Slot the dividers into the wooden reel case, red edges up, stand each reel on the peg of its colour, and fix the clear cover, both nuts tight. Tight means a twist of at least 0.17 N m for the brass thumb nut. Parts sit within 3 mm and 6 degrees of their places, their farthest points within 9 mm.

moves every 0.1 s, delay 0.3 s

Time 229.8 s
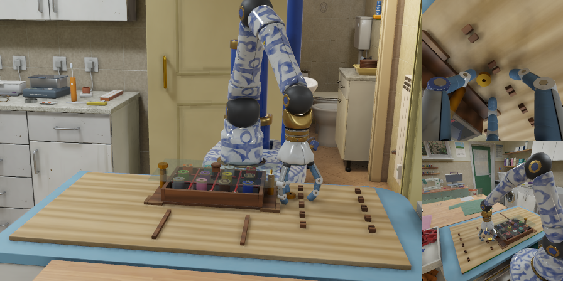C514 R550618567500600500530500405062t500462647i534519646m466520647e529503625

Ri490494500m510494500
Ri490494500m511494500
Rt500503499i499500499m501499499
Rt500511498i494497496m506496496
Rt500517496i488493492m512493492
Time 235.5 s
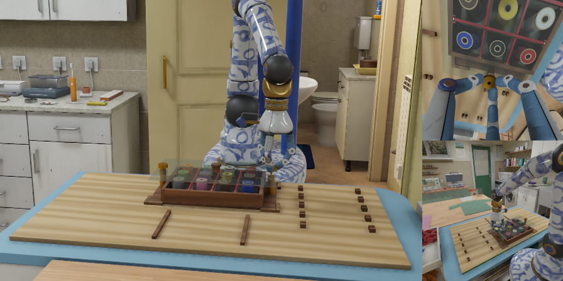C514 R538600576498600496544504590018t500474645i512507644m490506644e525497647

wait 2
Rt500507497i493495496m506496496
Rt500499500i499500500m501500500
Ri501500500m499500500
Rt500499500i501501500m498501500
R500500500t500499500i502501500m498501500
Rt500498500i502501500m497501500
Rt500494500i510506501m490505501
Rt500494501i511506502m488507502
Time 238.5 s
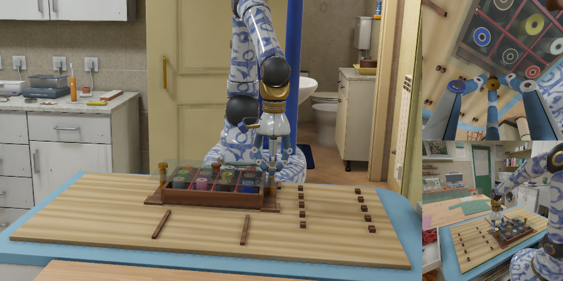C514 R536601574500600500510500600022t500481648i517510648m484509648e524497643

R500499500500507500500i477487484m523488484
R500499500500519500500m523489485
R500498500500533500500t500518490
R500498501500545500500
R500498501500553500500
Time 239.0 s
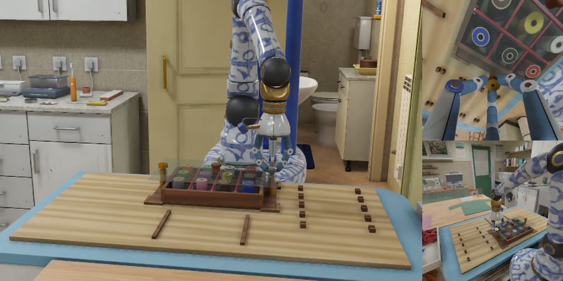C514 R536601574500600500516500599019t500482646i516509645m485507645e524497643

R500498501500556500500
R500499501500556500500
R500498501500556500500
R500498501501556500500
R500498500501556500500
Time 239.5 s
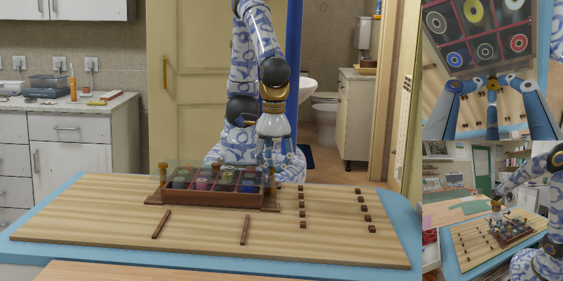C514 R536601574500600500586500551019t500482646i516509645m485507645e524497643

R500498500500556501500
R500498500500556501500
R500498500500556500500
R501498500500557500500
R501498500500557500500i478486485m523490486
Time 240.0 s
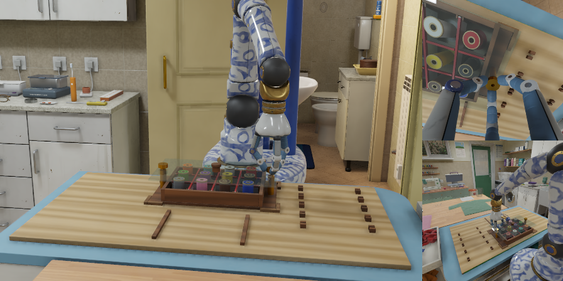C514 R536601574500600500584500446019t500482646i516509645m485507645e524497643

R501498500500556500500
R501498500500556500500
R501498500500556500500
R501498500500556500500
R501498499500556500500
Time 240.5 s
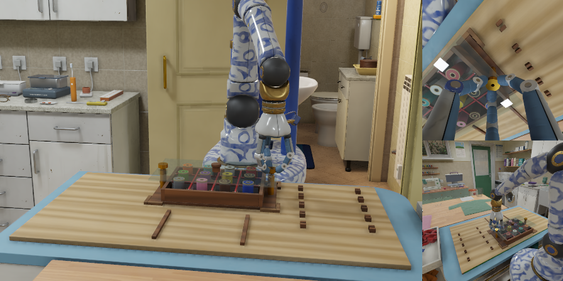C514 R536601574500600500508500400019t500482646i516509645m485507645e525497643

R501498499500556500500
R501498499500556500500
R500498500500556500500
R500498500500556500500
R500498500500556500500
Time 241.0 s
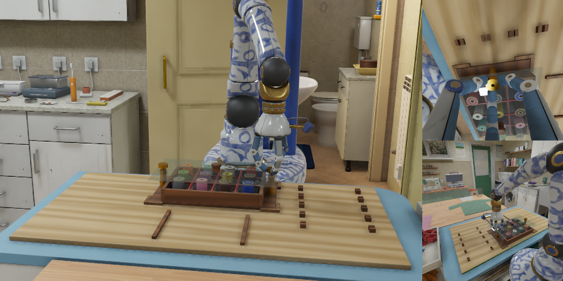C514 R536601574500600500414500449019t500482646i516509645m485508645e525497643

R500498499500557500500
R500498499500557501500
R500498500500556501500
R500498500500550500500t500509496i488492494m512494494
R499498500500541500500t500500501i499500500m500500501
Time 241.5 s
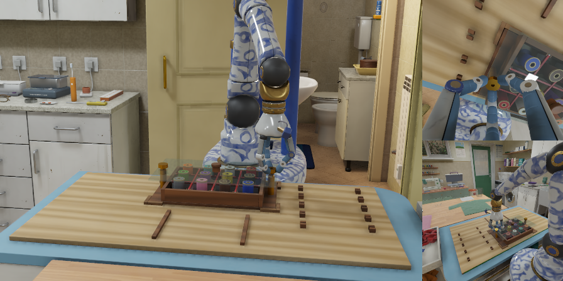C514 R536601574500600500411500546019t500482646i516509645m485508645e525497643

R499498500500527500500t500499500i501500500m499500500
R500499500500513500500t500499499i501501499m499501499
Rt500499499i501501499m499501499
Rt500498499i502501499m498501499
Rt500497500i503502500m497502500
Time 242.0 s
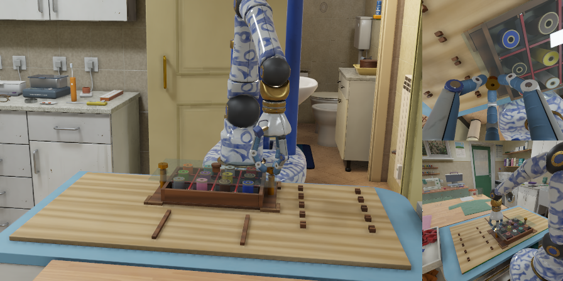C514 R536601574500600500454500589023t500480647i518509646m483509647e526497643

R500499500500499500500
R500500501500494500500t500498501i502502501m497502501
R500500501500486500500t500498501i502501501m498502501
R500500501500474500500i502501501m498502501
R500500500500462500500
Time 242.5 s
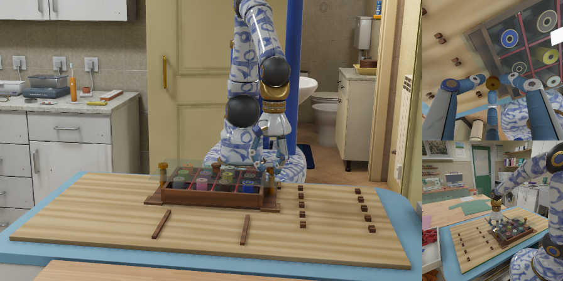C514 R536601574500600500453500588031t500476646i521511646m480511646e526497644

R499500500500452500500t500499500
R499500500500446500500
R500500500500443500500
R500500500500442500500
R500500500500442499500
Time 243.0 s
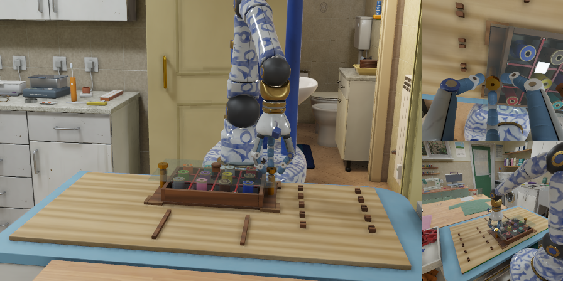C514 R536601574500600500411500545034t500475647i522512646m478512647e525497643

R500499500500443499500i500501500
R500499500500443500500
R500500500500442500500
R500500500500442500500
R500500500500442500500
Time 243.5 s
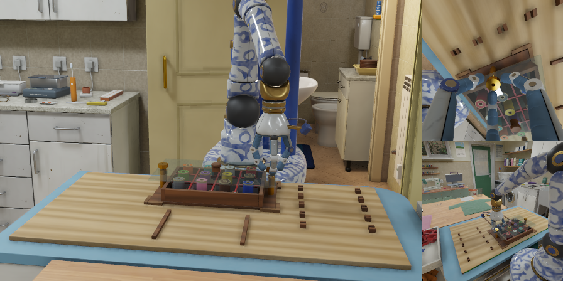C514 R536601574500600500416500446035t500474647i522513646m478513647e525497644

R500500500500442500500
R500500500500443500500
R500500500500443499500
R500499500500442499500
R500500500500442500500
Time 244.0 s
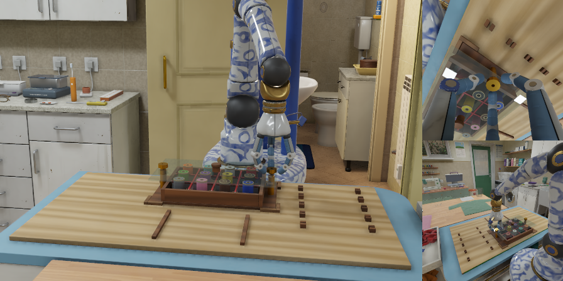C514 R536601574500600500505500400035t500474647i522513646m478513647e525497643

R500500500500442500500
R499500500500442500500
R499499500500443500500
R500499500500443500500
R500500500500442500500
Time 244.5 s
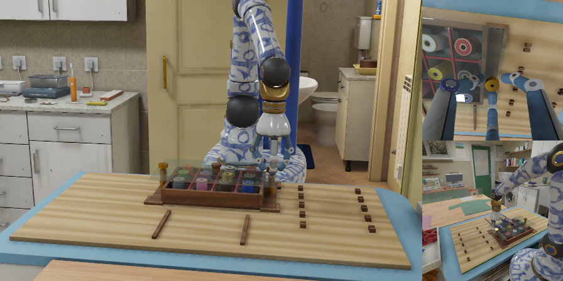C514 R536601574500600500589500454035t500474647i522513646m478513647e524497643

R500500500499442500500
R500500500499442500500
R500500500500443500500
R500500500500443500500t500502500i499499500m502499500
R500500500500451500500t500507500i494496500m507496500
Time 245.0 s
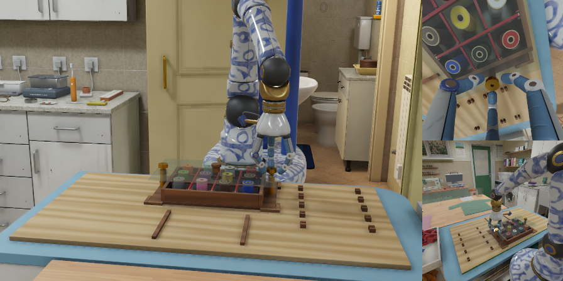C514 R536601574500600500585500553035t500474647i522513646m478513647e524497643

R500499501500462500500t500512500i490494500m510494500
R500500500500477500500t500506500i494497500m505497500
Rt500506496i493496496m508496495
R500500501500498500500t500513492i485491490m518490488
Rt500518489i480488486m523487484
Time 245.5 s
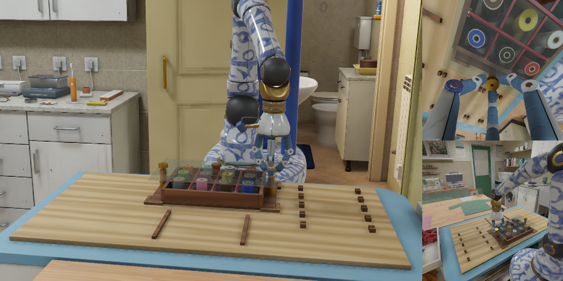C514 R536601574500600500516500599023t500480648i516510647m483509648e524497643

Rt500513493i486492491m517491490
R500499500500501499500i487492492
R500498500500510500500t500514493i484491490m519491489
R500498500500523500500t500512494i487492492m516493491
R500499501500537500500i486492492m516492491
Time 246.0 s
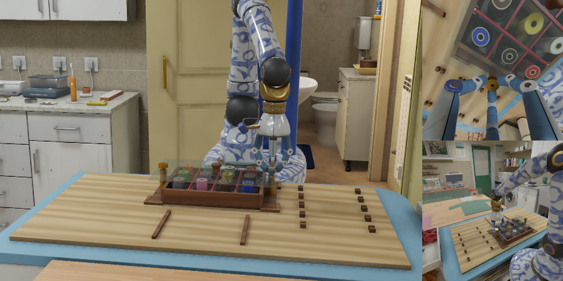C514 R536601574500600500512500599020t500481646i515509645m484508645e524497643

R500498501500548500500t500513494i485491491m517491490
R499498501500554500500t500516492i482490489m519489488
R499499501500556500500t500518491i480489487m522488486
R500498501500556500500t500519490i479488486m523487484
R500498501501556500500m523488485
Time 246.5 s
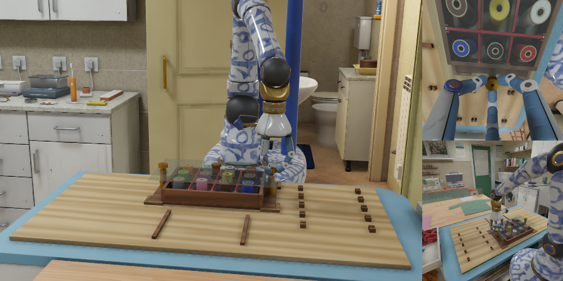C514 R536601574500600500572500569020t500481645i515508645m484509645e524497643

R500498501501556500500
R499498500500556500500
R499498501500556500500
R500498501500556500500
R500498500501556500500
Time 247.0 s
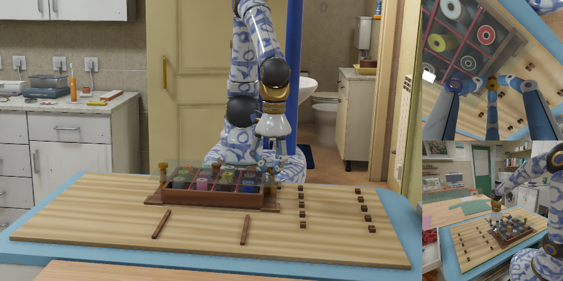C514 R536601574500600500599500485019t500482645i515509645m485508645e524497643

R500498500501556500500
R500498501500556500500
R500498501500556500500
R500498500500556500500
R500498500500556500500
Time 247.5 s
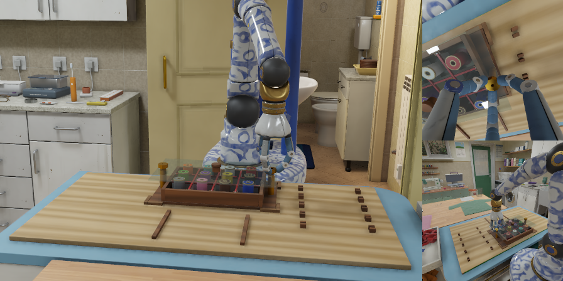C514 R536601574500600500530500405019t500482645i515509645m485509645e525497643

R500498500500556500500
R500498500500556500500
R500498500500556500500
R500498500500556500500
R500498500500556500500
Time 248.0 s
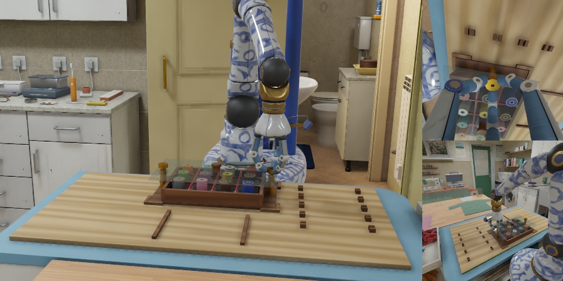C514 R536601574500600500443500417019t500482645i515509645m485509645e525497643

R500498500500556500500
R500498500500556500500
R500498500500556500500
R500498500500556500500
R500498500500555500500t500515492i482490489m520489487
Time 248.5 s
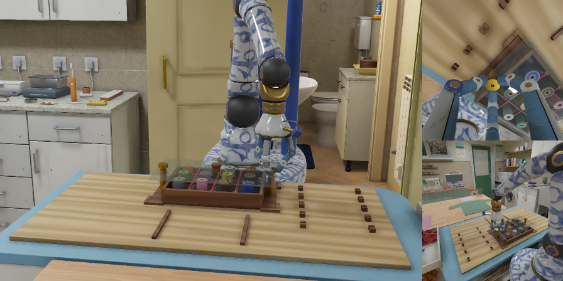C514 R536601574500600500400500504019t500482645i515509645m485509645e525497643

R500498500500548500500t500506497i492496496m509495496
R500498500500537500500t500499500i501500500m499500500
R500498500500522500500t500499500i501500500
R500498500500509500500t500499500i501501500m499501500
Rt500498500i501501500m499501500
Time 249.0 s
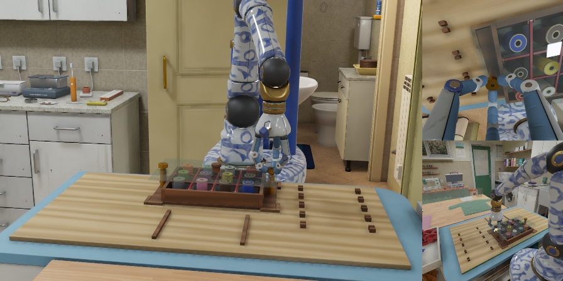C514 R536601574500600500448500586021t500481646i516509645m484509646e526497644

Rt500497500i502501500m498501500
R499500500
R499500500501498500500t500498500i502501500m497502500
R500501500501492500500t500498500i502502500m497502500
R500502500500483500500t500498501i502502501
R500501500500470500500i502502501m498501501
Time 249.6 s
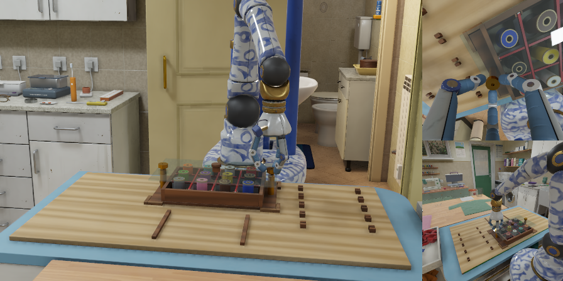C514 R536601574500600500455500589028t500477646i519510645m482511646e525497644

R500500500500459500500t500499501
R500500500500450500500t500499500
R500500500500445500500i501500500
R500499500500443500500
R500499500500442499500
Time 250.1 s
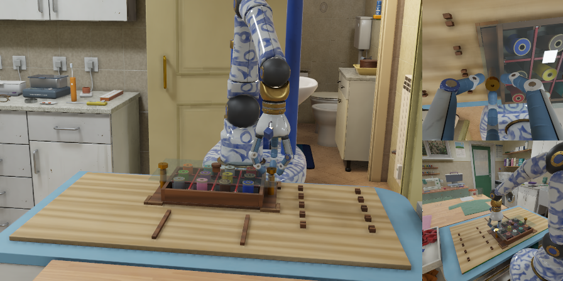C514 R536601574500600500423500564034t500475647i521513646m478513647e525497643

R499500500500442499500
R499500500500442500500
R500500500500443500500
R500500500500443500500
R500500500500442499500
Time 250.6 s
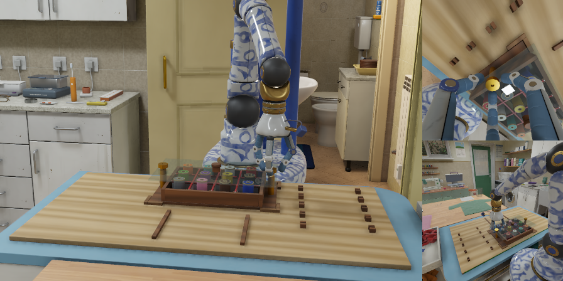C514 R536601574500600500409500459035t500474647i522513646m478513647e525497643

R500500500500442499500
R500499500500442500500
R500499500500442500500
R500500500500443500500
R500500500500443500500
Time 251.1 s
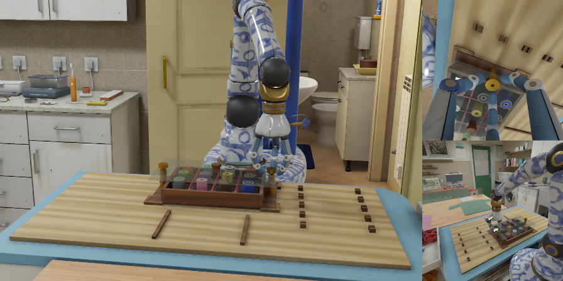C514 R536601574500600500479500402035t500474647i522513646m478513647e525497643

R500500500500442500500
R500500500500442500500
R500500500500442500500
R500500500500443500500
R500499500500443500500
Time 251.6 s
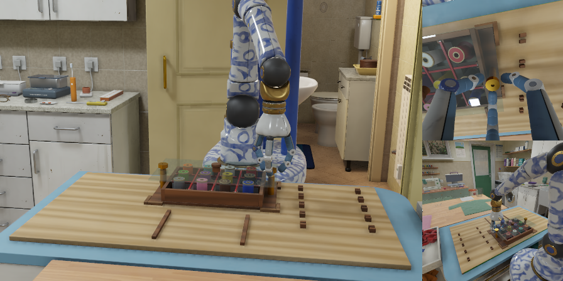C514 R536601574500600500574500433035t500474647i522513646m478513647e524497643

R500499500500442500500
R500500500500442500500
R500500500501442500500
R500500500501442500500
R500500500500445499500t500503500i498499500m504498499
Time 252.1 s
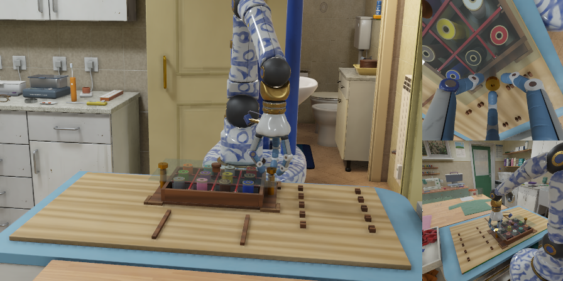C514 R536601574500600500595500530035t500474647i522513646m478513647e524497643

R500500500500454499500t500509500i493496500m509495499
R500499500500466500500t500512500i490494500m510494500
R499499500500482500500t500502500i498499500m502499500
Rt500505497i492496496m509495495
R500500500500499500500t500511493i485491490m518491489
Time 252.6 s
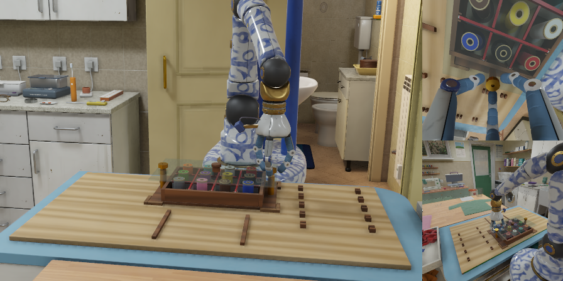C514 R536602574500600501528499596030t500477647i521512646m481511646e524497642

R500500500t500513493i484490490m520490488
R500499500499503500500t500514493i482489489m521489487
R499499500499514500500t500511494i485491491m518491489
R499499500500527500500m518492490
R499499500500541500500
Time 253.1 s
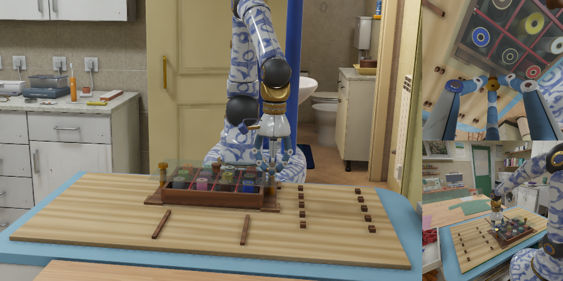C514 R536602574500600501512499599020t500482645i516509645m484508646e524498642

R499499500500551500500t500513493i482490489m520490488
R499499501500555500500t500515492i479489487m522488486
R499499500500556500500t500517491i477488485m524487484
R500499500500556501500
R500499501501556501500
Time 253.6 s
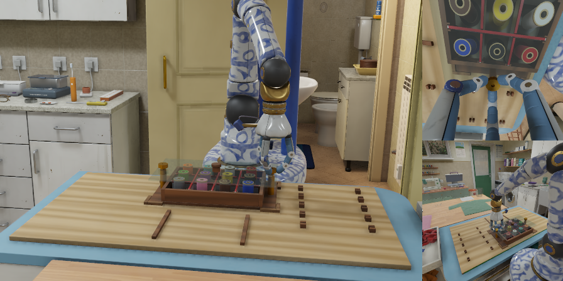C514 R536602574500600500562500578020t500482645i516509645m484509646e524497643

R500499501500556500500
R500498501500556500500
R500498501500556500500
R500499500500556500500
R500498500500556500500
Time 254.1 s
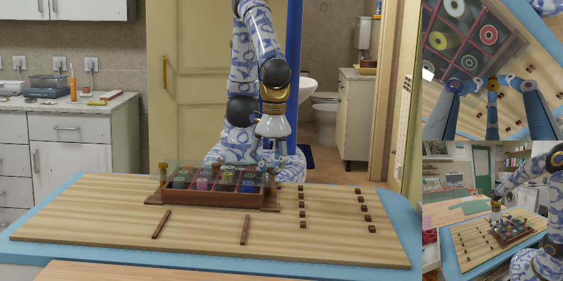C514 R536602574500600500598500479019t500483645i516509645m485508645e524497643

R500498500500555501500
R500499500500555501500
R500498500500556500500
R500498500500556500500
R500499500500556500500
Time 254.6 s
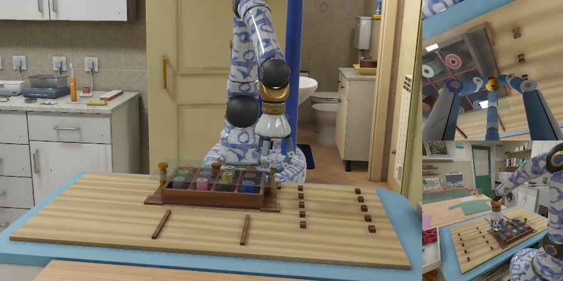C514 R536602574499600500535501406019t500482645i516508645m485508645e525497643

R500498500500556500500
R500498499500556501500
R500498499500556501500
R500498500500556500500
R500498500500556500500
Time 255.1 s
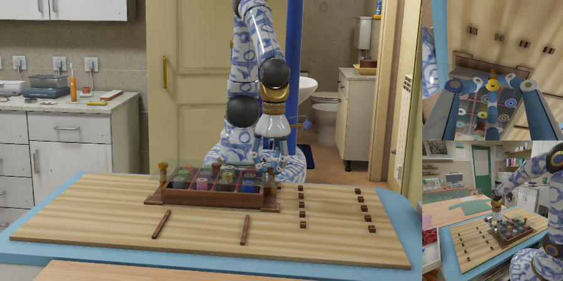C514 R536602574500600501447501415019t500482645i516508645m485508645e525497643

R500498500500556501500
R500498500500556501500
R500498500500556501500
R499498500500556500500
R499498500500553500500t500512494i483492491m518492490
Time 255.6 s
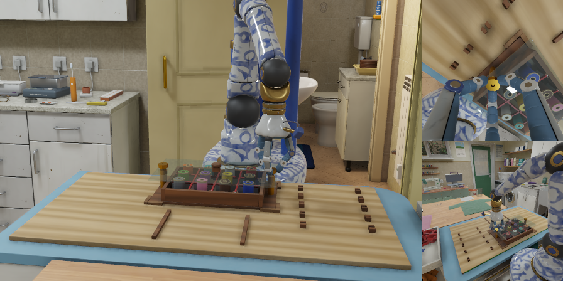C514 R536602574500600501400500500019t500482645i516508645m485508645e525497643

R499498500500545501500t500504499i495497498m506497498
R499498500500533501500t500499500i501500500m499500500
R499499500500518500500t500499500i501501500m499501500
Rt500499499i501501499m499501499
Rt500498499i502501499m499501499
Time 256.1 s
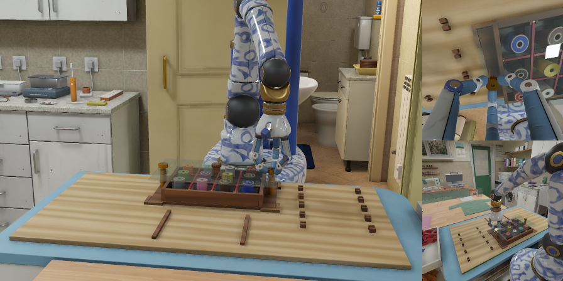C514 R536602574500600501446499584021t500481646i517509646m484508646e526497643

Rt500497499i503502500m498501499
hold
R500499500500497500500t500499500
R501499501499490500500t500499501m498502501
R501500501499479500500t500498501i502501501m498502501
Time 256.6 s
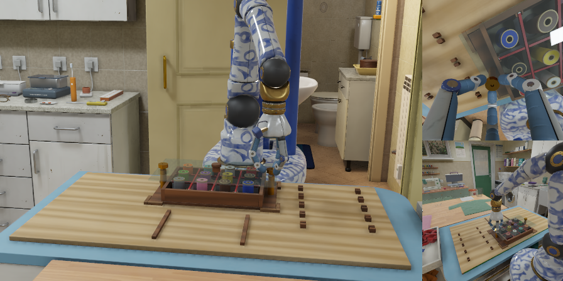C514 R536602574500600501455499589028t500478645i519510645m481510645e526497643

R500500500500466500500t500498501i502502501m498502501
R500500500500456500500t500498501
R500500500500448500500
R500500500500444500500
R500500500500443500500m499501500
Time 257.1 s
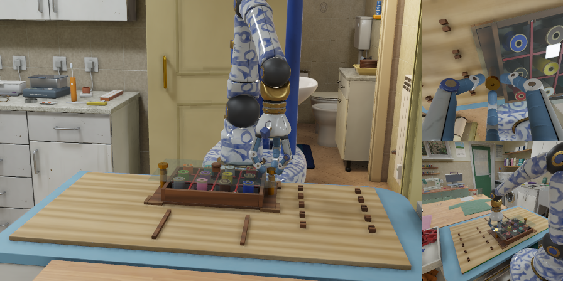C514 R536601574500600500425500566033t500475646i522512646m479512646e526497643

R500500500500443500500
R499499500500442500500
R499499500500442500500
R500500500500442500500
R500500500500443500500
